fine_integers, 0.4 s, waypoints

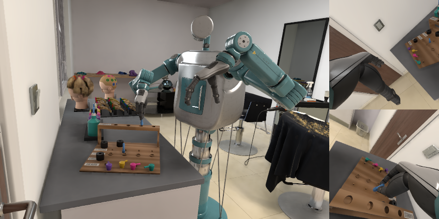R 445 -14 177, -2 2 -100, 77 64 0, 0, tips 15 36 124, 17 55 126, 6 45 63. L 438 381 339, 0 0 -100, -97 26 0, 96, tips 15 12 123, 21 -106 124, 4 -106 125. Base. Camera 976 883 476, -58 -78 -24, -81 59 6
44512,-1443,17686,-13242,-28197,-175,0,1467,3638,12383,1666,5531,12569,642,4494,6282,43811,38055,33859,19127,-24920,1,9600,1516,1197,12310,2121,-10564,12425,412,-10617,12530,0,0,0

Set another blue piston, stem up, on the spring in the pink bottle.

47848,-14964,23280,-12983,-27669,502,0,1598,4761,12073,1810,4387,12119,640,4492,6264,43814,38062,33866,19131,-24920,-18,9600,1516,1193,12311,2122,-10561,12426,412,-10614,12531,1,2,0
